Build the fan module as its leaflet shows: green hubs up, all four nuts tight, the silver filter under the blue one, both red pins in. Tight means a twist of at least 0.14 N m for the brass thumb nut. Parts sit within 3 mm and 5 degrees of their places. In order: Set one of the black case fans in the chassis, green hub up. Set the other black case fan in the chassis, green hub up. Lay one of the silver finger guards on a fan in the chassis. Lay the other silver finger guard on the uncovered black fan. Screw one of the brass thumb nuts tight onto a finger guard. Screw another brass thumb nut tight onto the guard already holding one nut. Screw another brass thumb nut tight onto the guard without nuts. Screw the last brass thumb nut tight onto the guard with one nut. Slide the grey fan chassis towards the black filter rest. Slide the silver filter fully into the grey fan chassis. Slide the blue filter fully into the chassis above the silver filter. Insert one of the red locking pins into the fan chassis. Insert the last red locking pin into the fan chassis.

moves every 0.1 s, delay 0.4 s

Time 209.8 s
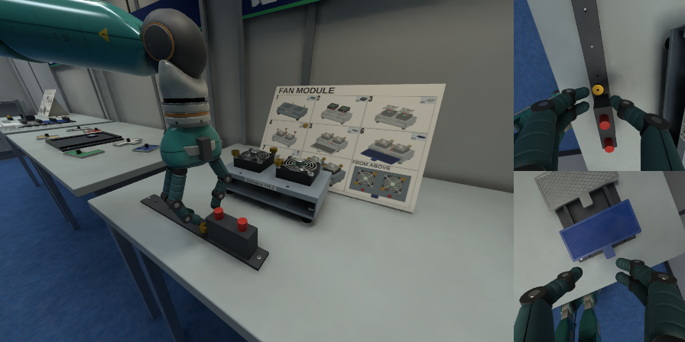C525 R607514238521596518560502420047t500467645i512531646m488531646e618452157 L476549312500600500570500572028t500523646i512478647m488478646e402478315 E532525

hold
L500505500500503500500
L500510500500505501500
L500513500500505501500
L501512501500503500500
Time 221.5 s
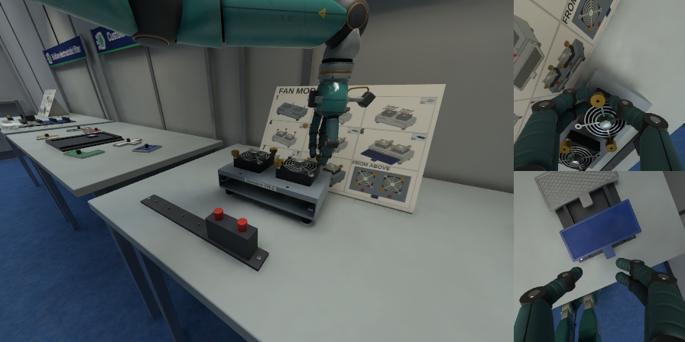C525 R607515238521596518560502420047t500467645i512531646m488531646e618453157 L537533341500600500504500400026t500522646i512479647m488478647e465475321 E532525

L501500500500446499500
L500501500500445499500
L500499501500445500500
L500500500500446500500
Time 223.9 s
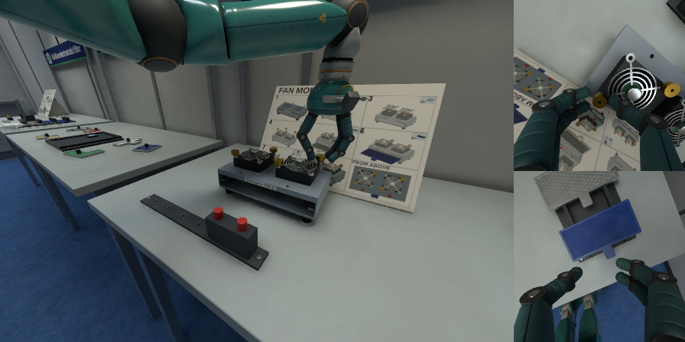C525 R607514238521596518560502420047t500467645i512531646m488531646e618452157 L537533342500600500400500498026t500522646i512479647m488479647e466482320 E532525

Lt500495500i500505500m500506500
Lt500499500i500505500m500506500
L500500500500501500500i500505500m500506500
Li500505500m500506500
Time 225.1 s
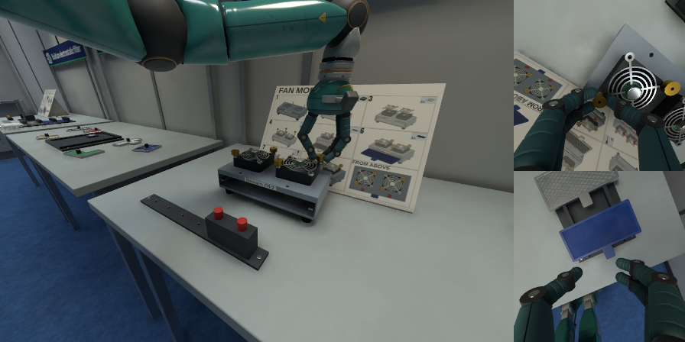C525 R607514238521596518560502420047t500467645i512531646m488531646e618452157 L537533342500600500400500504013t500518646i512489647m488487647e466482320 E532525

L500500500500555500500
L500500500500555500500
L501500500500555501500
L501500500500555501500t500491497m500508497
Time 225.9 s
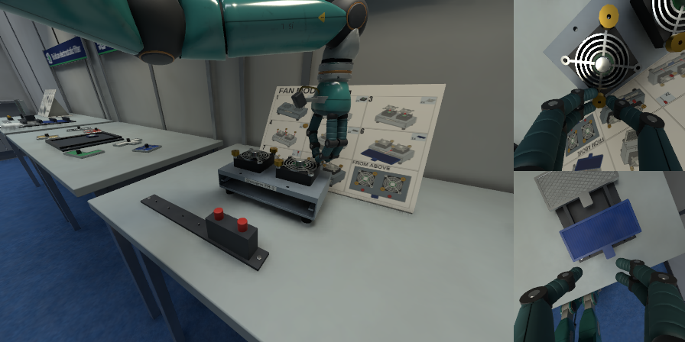C525 R607515238521596518560502420047t500467645i512531646m488531646e618452157 L537533342500600500483500599011t500517645i512489646m488489647e465480321 E532525

L500500500500555500500i500507497
L500500500500556500500
L500500500500555500500
L500500500500555500500t500490496
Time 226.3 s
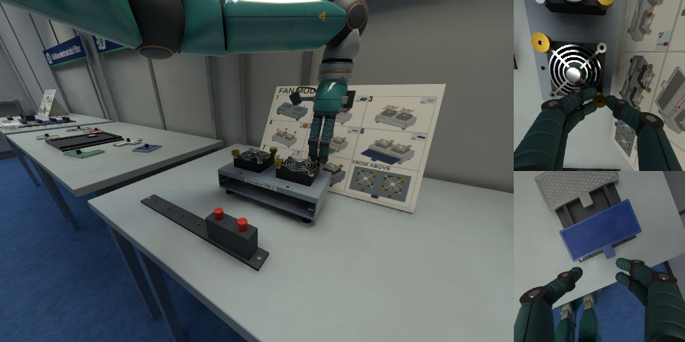C525 R607515238521596518560502420047t500467645i512531646m488531646e618452157 L537533342500600500561500579010t500517646i512489646m488490647e465478321 E532525

L500500499501555500500i500508497m500508497
L500500499501555501500
L500500500500555501500
L500500500500555501500
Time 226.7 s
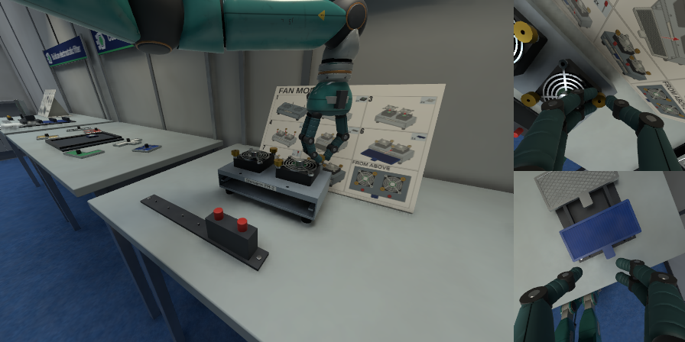C525 R607515238521596518560502420047t500467645i512531646m488531646e618452157 L537533342500600500600500508010t500516645i512489646m488490647e465477321 E532525

L500500500500555500500
L500500500500555500500
L500500500500555500500
L500500500500555501500
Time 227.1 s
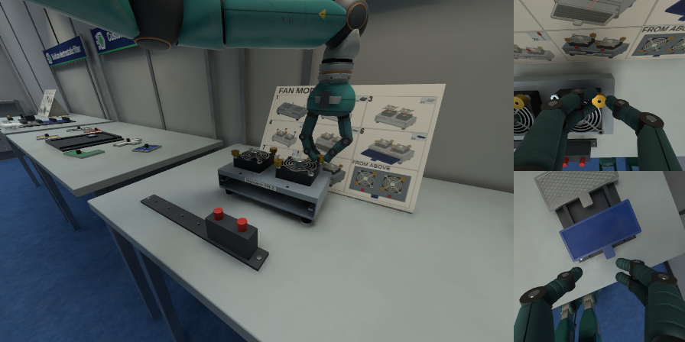C525 R607515238521596518560502420047t500467645i512531646m488531646e618452157 L537533342500600500566500425010t500516645i512489646m488490647e465475321 E532525

L500500500500555501500e501502500
L500500500500555501500
L500500500500555500500
L500500500500555500500
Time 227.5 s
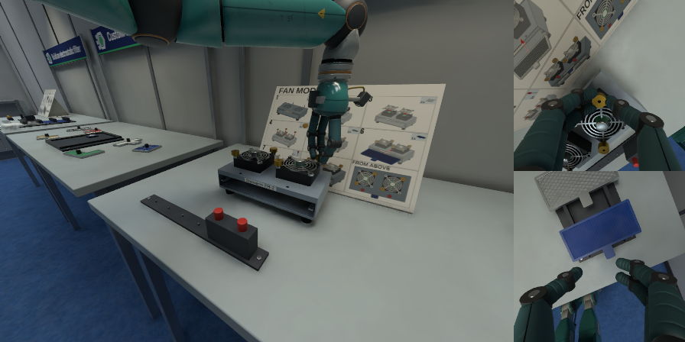C525 R607515238521596518560502420047t500467645i512531646m488531646e618452157 L537533342500600500499500400010t500516645i512489646m488490647e465475321 E532525

L500500500500552501500
L500500500500533501500
hold
hold
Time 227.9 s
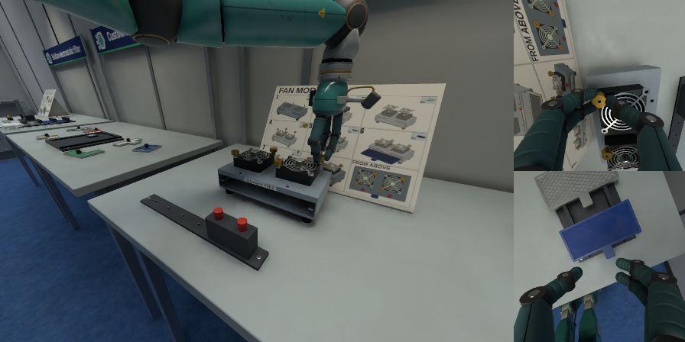C525 R607514238521596518560502420047t500467645i512531646m488531646e618452157 L537533342500600500426500433010t500516645i512489646m488490647e465475322 E532525

hold
L500500500500499500500t500495498i500504498m500504498
L500500500500497500500t500501500i500501500m500501500
L500500500500488500500t500501500i500498500m500499500
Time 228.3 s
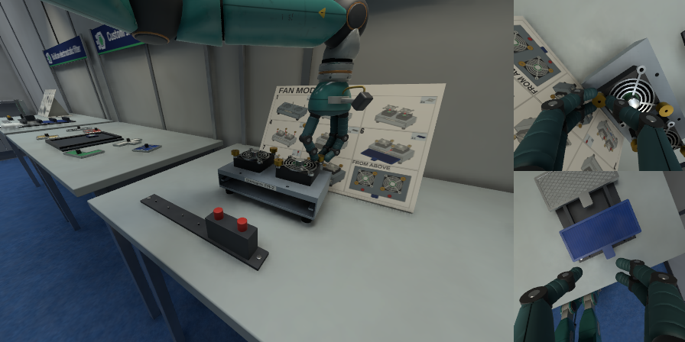C525 R607514238521596518560502420047t500467645i512531646m488531646e618452157 L537533342500600500406500467010t500516645i512489646m488489647e465474322 E532525

L500500500500477500500t500502500i500497500m500497500
L500500500500463499500t500503500i500496500m500496500
L500500500500452499500t500506500i500492500m500491500
L500499500500447500500i500493500m500491499
L500499499500445500500t500501500m500494499
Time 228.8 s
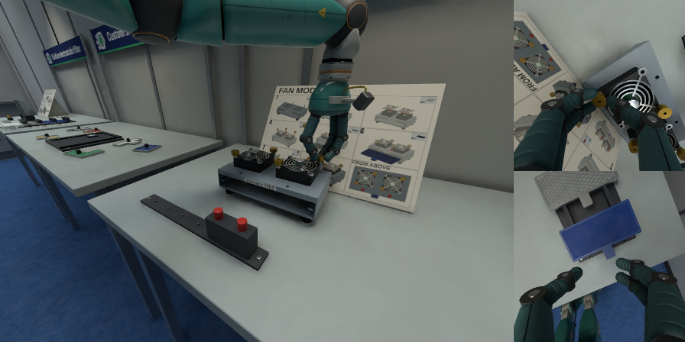C525 R607514238521596518560502420047t500467645i512531646m488531646e618452157 L537533342500600500409500459013t500518645i512488646m488488647e465474322 E532525

L500500500500445499500m500498500
L500500500500446499500
L500500500500446499500
L500500500500445499500
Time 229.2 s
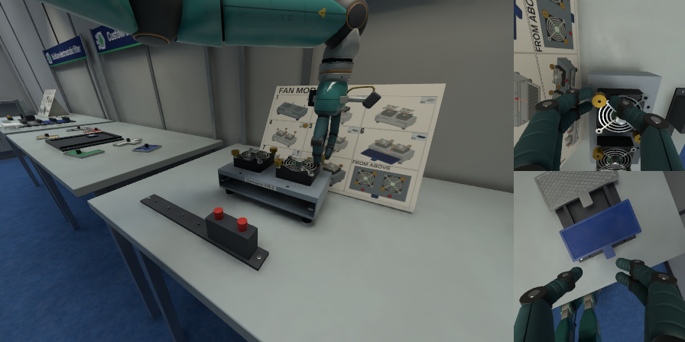C525 R607514238521596518560502420047t500467645i512531646m488531646e618452157 L537533342500600500453500412025t500523646i512482646m488481647e465474321 E532525

L500501500500445500500
L500500500500446500500
L500500500500446499500
L500500500500446499500
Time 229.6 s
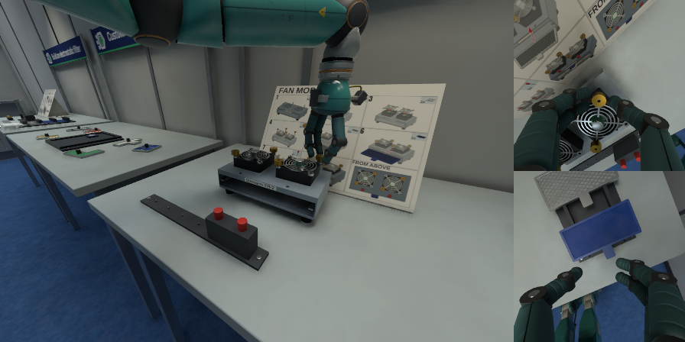C525 R607514238521596518560502420047t500467645i512531646m488531646e618452157 L537533342500600500533500406026t500522646i512479646m488479647e465475321 E532525

L500500500500445500500
L500500500500445500500
L500500500500446499500e501506499
L500500500500446499500
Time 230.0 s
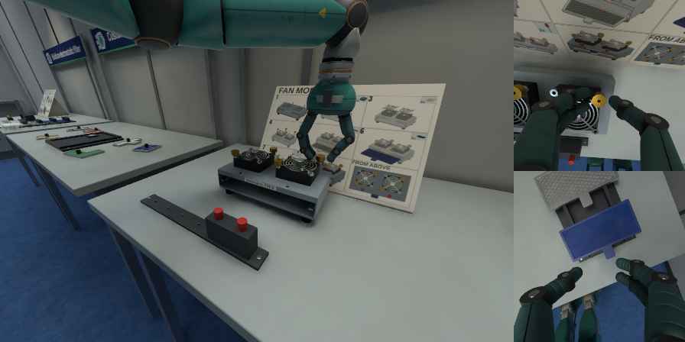C525 R607514238521596518560502420047t500467645i512531646m488531646e618452157 L537533342500600500592500460026t500522645i512479646m488479647e465476321 E532525

L500500499500445500500
L500501500500445500500
L500500500500446499500
L500500500500446499500
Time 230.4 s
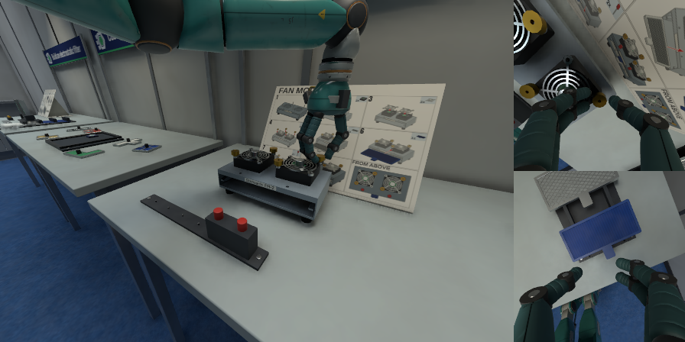C525 R607514238521596518560502420047t500467645i512531646m488531646e618452157 L537533342500600500587500549026t500522645i512479646m488479647e465478321 E532525

L500500500500445500500
L500500500499445500500
L500500500500446499500
L500500500500446500500
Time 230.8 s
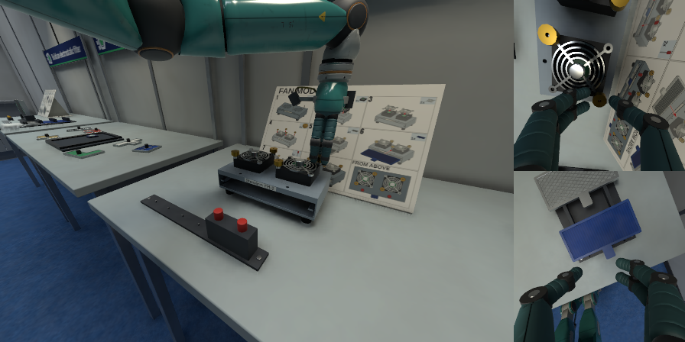C525 R607515238521596518560502420047t500467645i512531646m488531646e618453157 L537533342500600500533500594026t500522645i512479646m488479647e465479321 E532525

L500500500500445500500
L500500500500445499500
L500500500500446499500
L500500500500449500500
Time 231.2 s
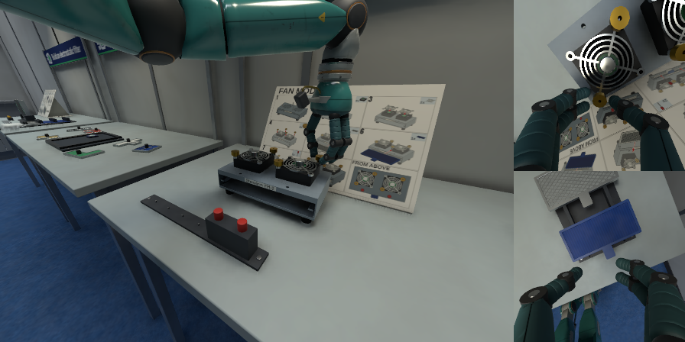C525 R607515238521596518560502420047t500467645i512531646m488531646e618453157 L537533342500600500445500583026t500522645i512479646m488479647e466481320 E532525

L500500500500468500500
L500500500500489500500
hold
L500500500500500500500
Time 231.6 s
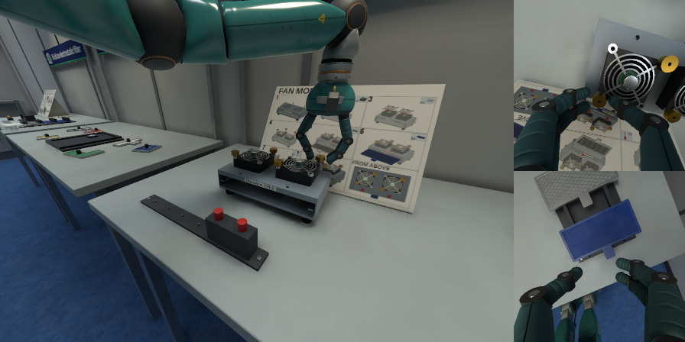C525 R607515238521596518560502420047t500467645i512531646m488531646e618453157 L537533342500600500403500526026t500522645i512479646m488479647e466482320 E532525

hold
Lt500496500i500504500m500505500
Lt500495500
Lt500495500i500505500m500506500
L500500500500501500500t500495500i500505500m500506500
Lt500500499i500505500m500506500
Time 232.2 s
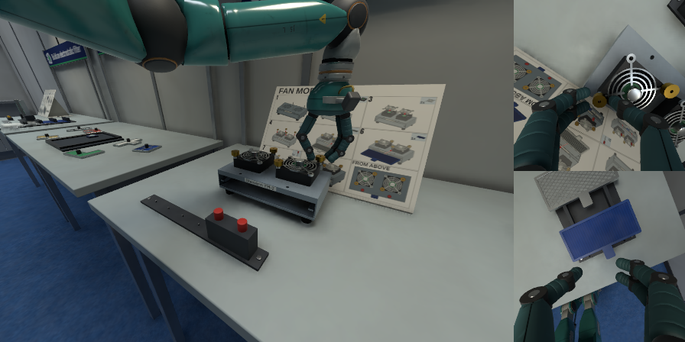C525 R607515238521596518560502420047t500467645i512531646m488531646e618453157 L537533342500600500400500498026t500522645i512479646m488479647e466483320 E532525

Lt500501500i500505500m500506500
L500500500500501500500i500505500m500501499
L500500500500502500500i500505500m500500499
L499501500500503500500i500505500
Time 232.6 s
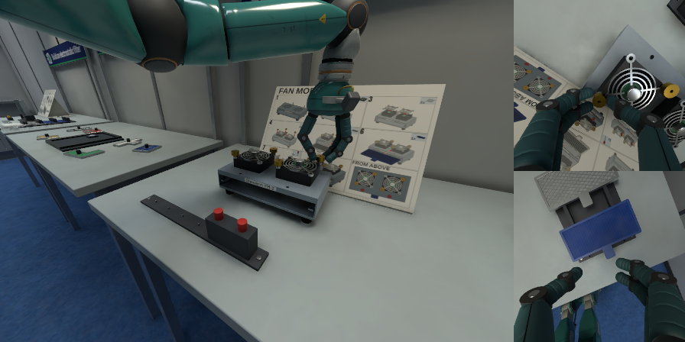C525 R607515238521596518560502420047t500467645i512531646m488531646e618453157 L537533342500600500400500498016t500518646i512484646m488485647e466483320 E532525

L499500500500508500500t500495499i500502499m500505499
L499500500500516500500t500493497i500503498m500508498
L500500501500532500500t500494498m500507499
L500500501500547501500t500494498i500505498m500507498
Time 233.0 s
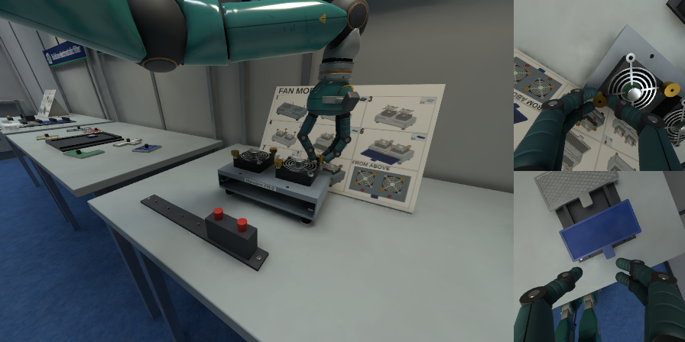C525 R607515238521596518560502420047t500467645i512531646m488531646e618453157 L537533342500600500400500500014t500519646i512489647m488487647e466483320 E532525

L500500500500553501500t500493497i500506497
L500500500500555500500m500507497
L500500500500555500500
L500500500500555500500i500505498
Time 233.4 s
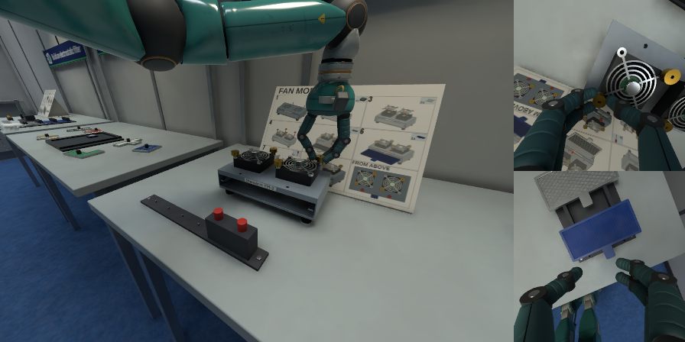C525 R607515238521596518560502420047t500467645i512531646m488531646e618453157 L537533342500600500404500527012t500518645i512489647m488488647e465482320 E532525

L501500501500555500500
L501500501500555501500e501500500
L501500500500555501500
L501500500500555500500t500491497i500506497m500508497
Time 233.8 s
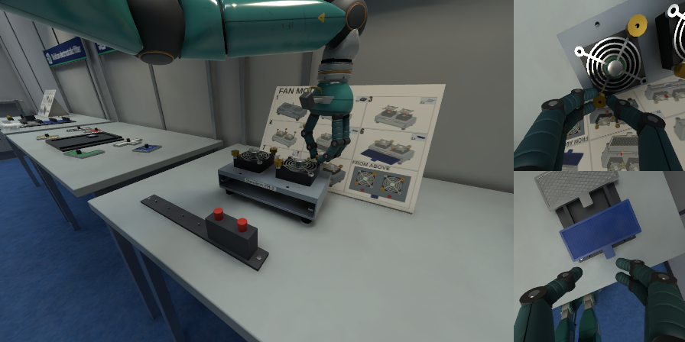C525 R607515238521596518560502420047t500467645i512531646m488531646e618453157 L537533342500600500454500589012t500518645i512490646m488488647e465480321 E532525

L501499500500555500500t500490496i500507497
L501500500500555500500t500489496m500509497
L501500499500556500500
L501499499500556500500
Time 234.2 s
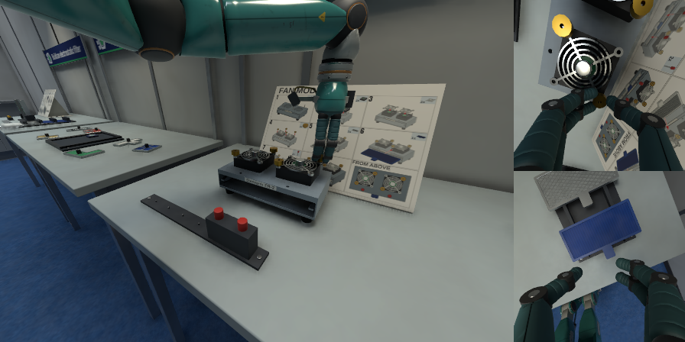C525 R607515238521596518560502420047t500467645i512531646m488531646e618452157 L537533342499600500534501594012t500518645i512490646m488488647e466479321 E532525

L501500499500555500500
L501500499500555500500
L500499499500555500500
L500500499500555500500
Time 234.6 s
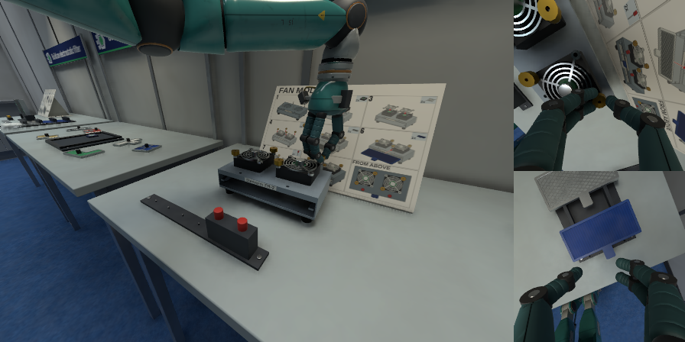C525 R607514238521596518560502420047t500467645i512531646m488531646e618452157 L537533342500600500592500538011t500517645i512490646m488488647e465477321 E532525

L500500498500555501500
L500500498500555501500
L500500499500555500500
L499500499500555500500
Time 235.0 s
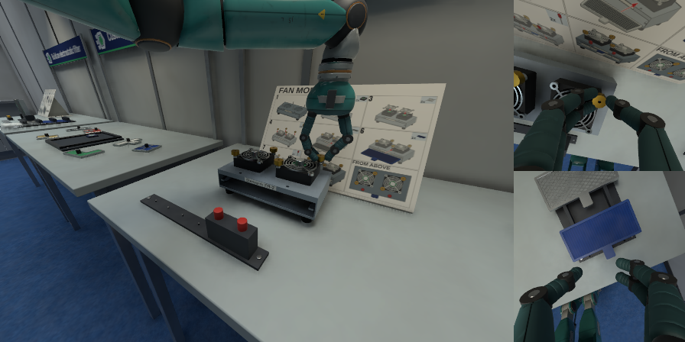C525 R607514238521596518560502420047t500467645i512531646m488531646e618452157 L537533342500600500591500458011t500517645i512490646m488488647e465476321 E532525

L499500499500555500500
L499500499500555501500
L499500500500555501500
L499500500500555501500
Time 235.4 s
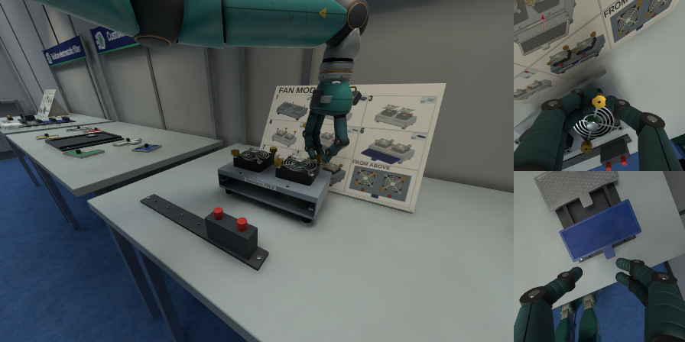C525 R607514238521596518560502420047t500467645i512531646m488531646e618452157 L537533342500600500530500405011t500517645i512489646m488488647e465475321 E532525

L499500500500555500500t500492498m500509497
L499500500500552500500t500494498i500506498m500508497
L500500500500532501500
L500500500500511501500t500493498
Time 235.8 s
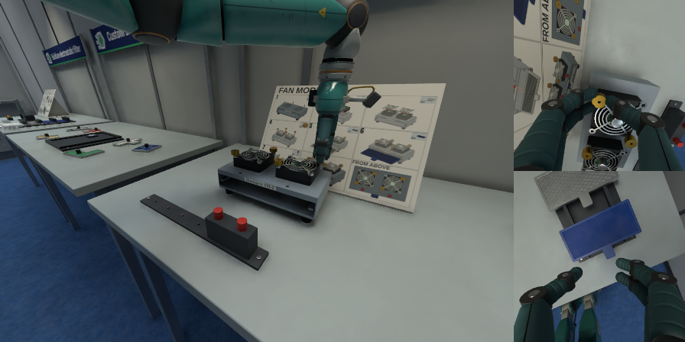C525 R607514238521596518560502420047t500467645i512531646m488531646e618452157 L537533342500600500450500413011t500517645i512489646m488488647e465474322 E532525

Lm500507497
Li500505498
Lt500495498i500504499m500505498
L499500500500499500500t500498499i500501499m500502499
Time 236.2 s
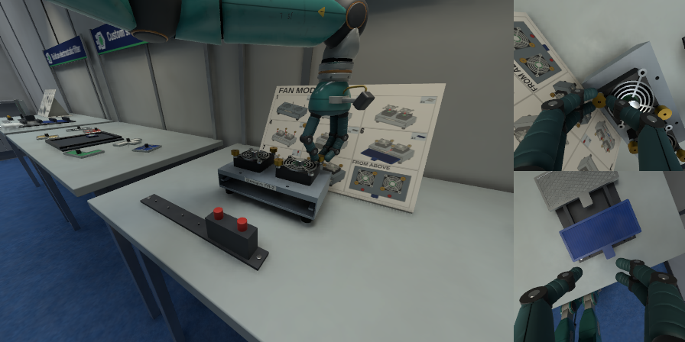C525 R607514238521596518560502420047t500467645i512531646m488531646e618452157 L537533342500600500407500464011t500517645i512489646m488488647e465473322 E532525

L499500501500497500500t500501500i500499500m500499500
L500500501500488500500t500502500i500498500m500498500
L500500500500477499500t500504500i500497500m500497500
L500500500500463499500t500505500i500496500m500496500
L500500500500452500500i500492500m500493500
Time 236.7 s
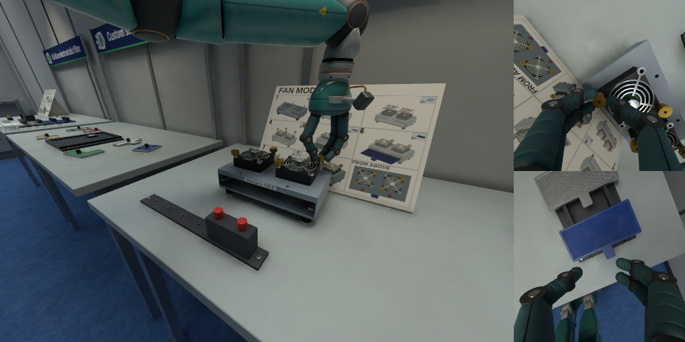C525 R607514238521596518560502420047t500467645i512531646m488531646e618452157 L537533342500600500406500465013t500518645i512489646m488487647e465473322 E532525

L500499500500447500500t500501500m500495500
L500499500500446499500t500499500e500505499
L500500500500446499500
L500501500500446499500
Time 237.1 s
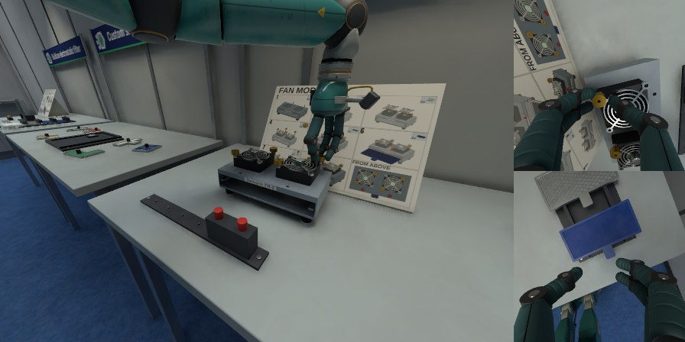C525 R607514238521596518560502420047t500467645i512531646m488531646e618452157 L537533342500600500430500429021t500522646i512485646m488483647e465474322 E532525

L499501500500445500500
L500500500500445500500
L501499500500446499500
L500500499500446499500
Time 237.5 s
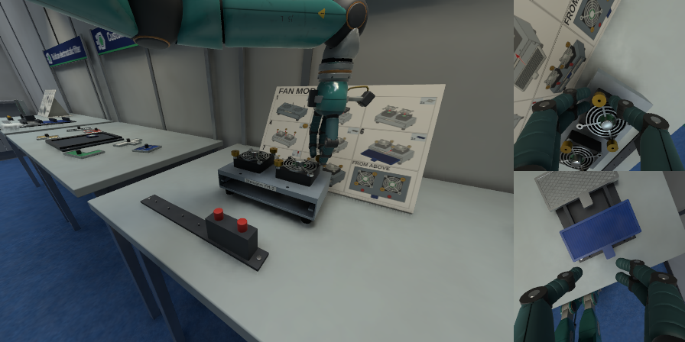C525 R607515238521596518560502420047t500467645i512531646m488531646e618453157 L537533342500600500503500400026t500522646i512479647m488479647e465475321 E532525

L499500500500446500500
L500500500500445500500
L501500500500445499500
L500500500500446499500
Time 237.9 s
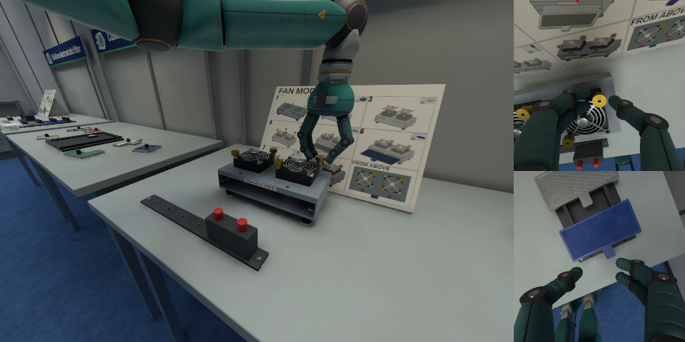C525 R607515238521596518560502420047t500467645i512531646m488531646e618453157 L537533342500600500582500443026t500522646i512479647m488479647e465476321 E532525

L500500500500446500500
L500500500500445500500
L500501500500445499500
L500500500500446499500
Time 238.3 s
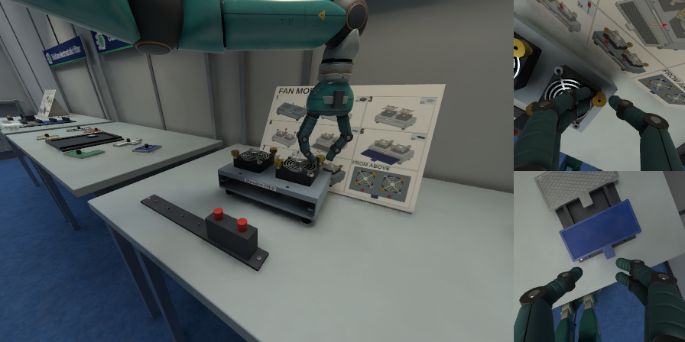C525 R607515238521596518560502420047t500467645i512531646m488531646e618453157 L537533342500600500599500511026t500522646i512479647m488479647e465477321 E532525

L500500500500446500500
L500500500500446500500
L500500500500445499500
L500500500500445499500
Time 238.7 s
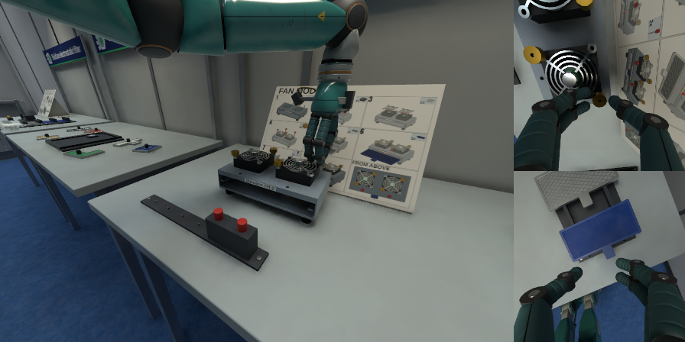C525 R607515238521596518560502420047t500467645i512531646m488531646e618453157 L537534342500600500560500580026t500522646i512479647m488479647e465478321 E532525

L499500500500446500500
L500500500500446500500
L500500500500446499500
L500500500500445499500e500508499
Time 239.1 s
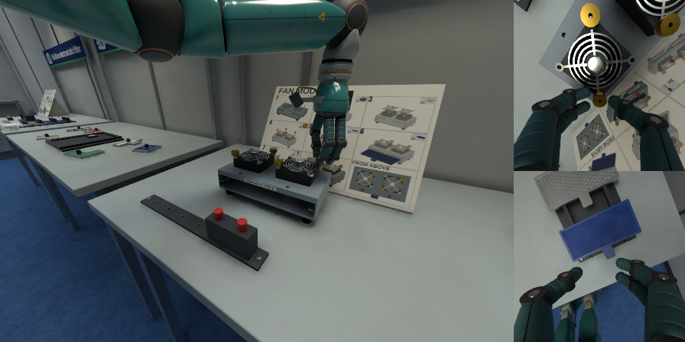C525 R607515238521596518560502420047t500467645i512531646m488531646e618453157 L537533342500600500472500596026t500522646i512479647m488479647e465480321 E532525

L500500500500445499500
L500501499499450500500
L500500500500469500500
L500500500500489500500
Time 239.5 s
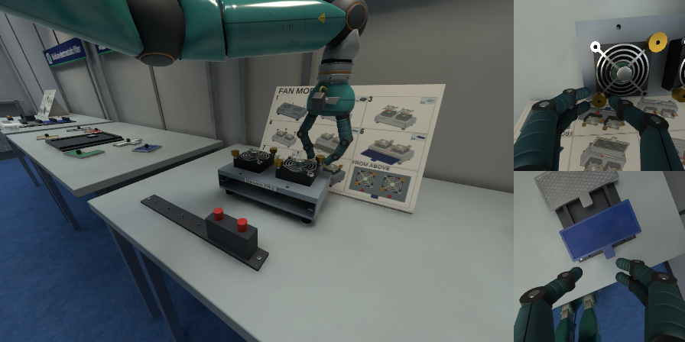C525 R607515238521596518560502420047t500467645i512531646m488531646e618453157 L537533342500600500416500554026t500522646i512479647m488479647e465481321 E532525

L500500500500498500500
hold
hold
Lt500496500i500504500m500505500
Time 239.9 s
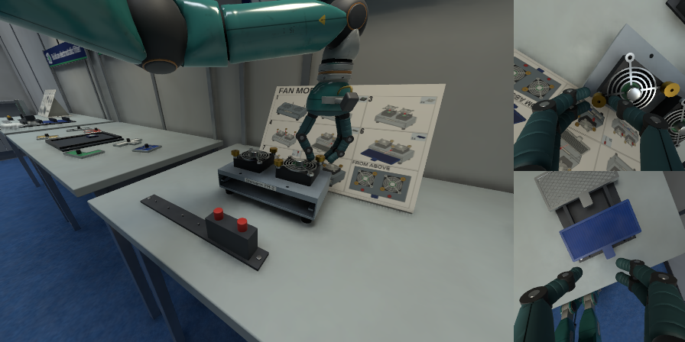C525 R607515238521596518560502420047t500467645i512531646m488531646e618452157 L537533342500600500400500499026t500522646i512479647m488479647e466483320 E532525

Lt500495500i500505500m500506500
L500499500500501500500t500495500i500505500m500506500
Lt500495500i500505500m500506499
Lt500495500i500505500m500506500
L500500500500501500500t500500499i500505500m500506500
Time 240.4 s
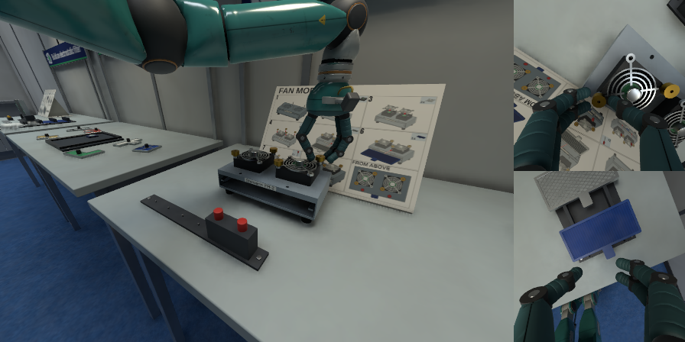C525 R607515238521596518560502420047t500467645i512531646m488531646e618452157 L537533342500600500400500498020t500519646i512482647m488482647e466483320 E532525

L500500500500502500500i500505500m500501500
L500501500500503500500t500497499i500501500m500503499
L500501500500508500500t500492498i500502499m500505498
L500500500500516500500t500488497i500504498m500508497
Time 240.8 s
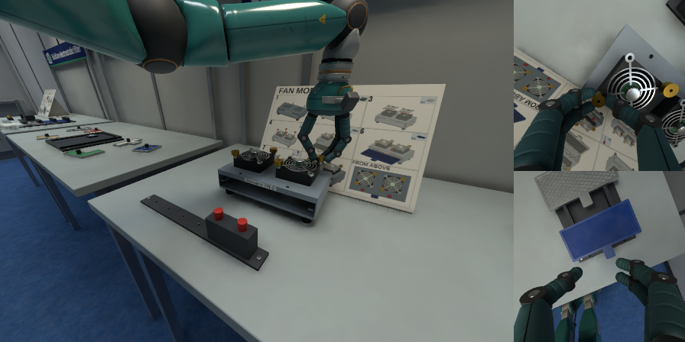C525 R607515238521596518560502420047t500467645i512531646m488531646e618452157 L537533342500600500400500499012t500517646i512487647m488487648e466483320 E532525

L500500500500532500500t500490497i500505498
L500500500500547500500
L501500500500554501500t500492497i500505498
L501500499500555501500
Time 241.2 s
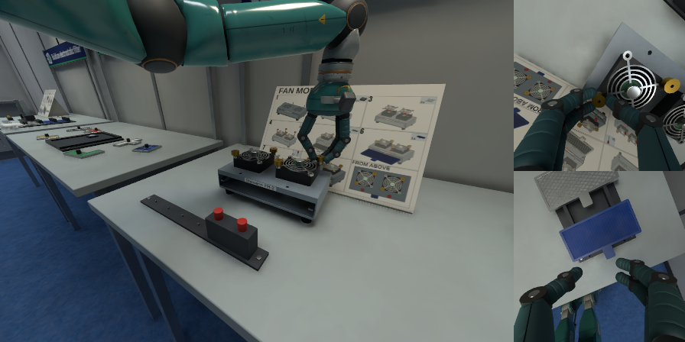C525 R607515238521596518560502420047t500467645i512531646m488531646e618452157 L537533342500600500400500509011t500516646i512488647m488488647e466483320 E532525

L501500499500555500500
L500500499500555500500t500490496i500506497m500508497
L500500499500555501500t500489496
L500500499500555501500t500488495i500507497m500509496
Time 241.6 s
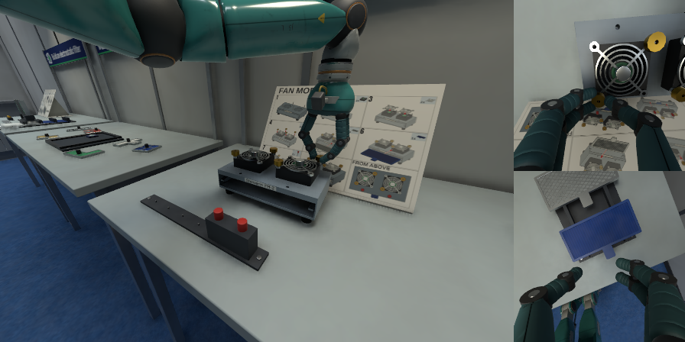C525 R607515238521596518560502420047t500467645i512531646m488531646e618452157 L537533342500600500429500571010t500515646i512488647m488488647e465481321 E532525

L500500499500555500500
L500500499500555500500
L500500499500555501500
L500500499500555501500
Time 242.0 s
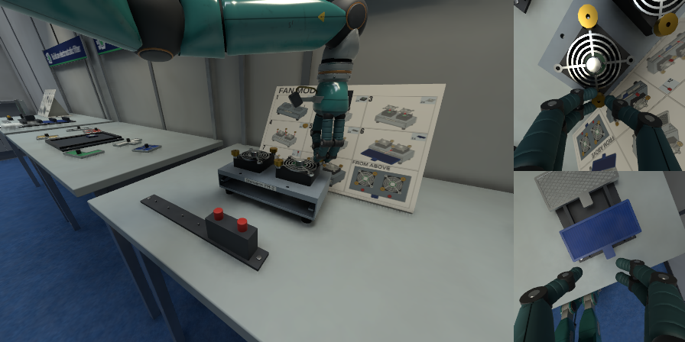C525 R607515238521596518560502420047t500467645i512531646m488531646e618452157 L537533342500600500504500600010t500515646i512489646m488488647e465479321 E532525

L500500499500555501500
L499500499500555501500
L499500499500555501500
L499500499500555501500
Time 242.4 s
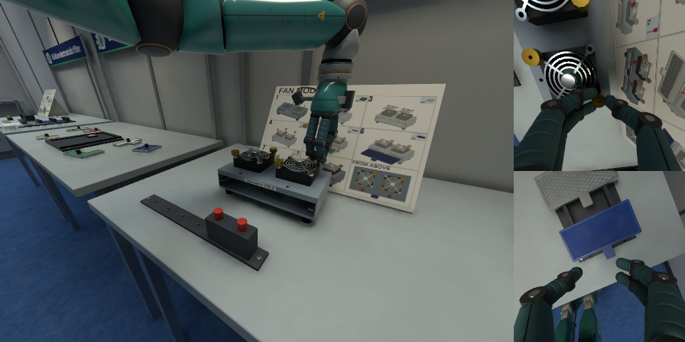C525 R607515238521596518560502420047t500467645i512531646m488531646e618452157 L537533342500600500576500565009t500515646i512489646m488489647e465478321 E532525

L499500499500555501500
L499500500500555500500
L499500500500555500500
L499500500500555501500
